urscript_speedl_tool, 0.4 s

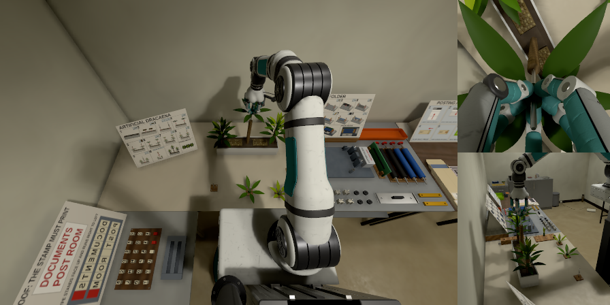R 130 672 700, -1 100 0, -99 -1 -12, 13, tips 0 -14 145, 13 -4 146, 9 11 146, -9 12 146, -13 -4 146. Base. Head 0 57. Camera 1048, 0 84 54, 100 0 0

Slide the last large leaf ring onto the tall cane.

speedl(in_tool([0.002, -0.003, 0.112, 0.00, 0.00, 0.00]), a=5)
rq_move(254)
set_thumb([0.000, -0.003, 0.002])
set_index([0.003, -0.002, 0.002])
set_middle([0.001, 0.003, 0.001])
set_ring([-0.003, 0.003, 0.002])
set_little([0.000, 0.000, 0.000])
set_base([0.000, 0.000, 0.000])
set_head([0.00, 0.00])
